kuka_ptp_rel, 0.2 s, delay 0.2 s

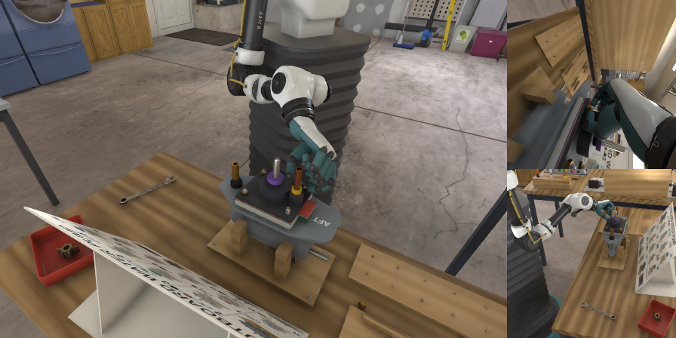R joints -4 12 113 -8 -55 -37, 467 -356 199, 35 -63 -69, 88 48 0, 3, tips 17 34 107, 18 60 108, 7 43 74, -10 40 66, -22 39 60. Torso joints 450. Base. Camera 781 -631 562, -70 38 -61, 47 88 1

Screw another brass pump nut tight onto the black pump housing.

PTP_REL {A1 2.89, A2 -6.01, A3 -3.52, A4 -13.17, A5 -2.56, A6 7.90}
GRIP(0.5)
SET_thumb({thumb_x 1.0, thumb_y 7.1, thumb_z -4.3})
SET_index({index_x 2.1, index_y -10.3, index_z -5.0})
SET_middle({middle_x 0.0, middle_y -0.1, middle_z -3.2})
SET_ring({ring_x 0.0, ring_y -0.1, ring_z -3.0})
SET_little({little_x 0.8, little_y 0.0, little_z -3.1})
